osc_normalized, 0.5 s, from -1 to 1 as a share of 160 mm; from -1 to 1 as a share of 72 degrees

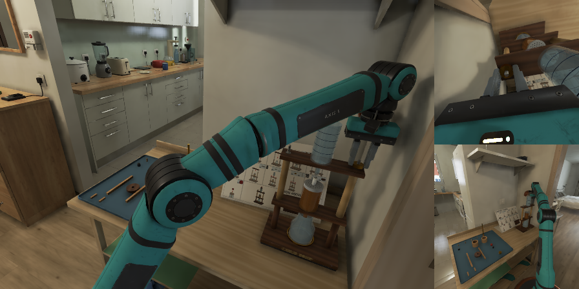R 349 -740 361, 0 0 -100, 38 92 0, 27. Base. Camera -217 -338 676, 90 -1 -44, 1 -100 4

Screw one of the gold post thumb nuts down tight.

[0.000, 0.000, 0.000, 0.000, -0.001, -0.004, 0.31, 0.000, 0.000, 0.000]
